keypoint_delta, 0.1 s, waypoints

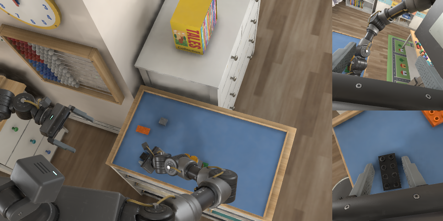R -332 1591 496, -52 76 38, 59 0 81, 52. L -446 1088 429, 87 28 -41, -40 -11 -91, 110. Camera 1615, -13 90 41, 99 15 0

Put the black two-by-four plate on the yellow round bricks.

R500500500524500532477500468 L500500500
